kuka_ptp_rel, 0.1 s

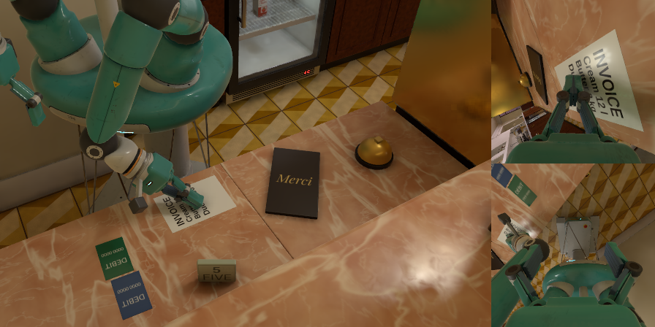R joints -35 45 63 -16 85 39, 504 44 258, 0 0 -100, 0 -100 0, 96. L joints -3 49 118 -76 73 81, 405 328 16, -12 76 -64, 11 -63 -77, 0. Torso joints 493. Camera 1018 578 785, -69 -16 -71, -25 97 2

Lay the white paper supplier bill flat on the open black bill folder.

L: PTP_REL {A1 -0.93, A2 -0.24, A3 2.32, A4 0.24, A5 -0.40, A6 2.15}
L: GRIP(0.1)
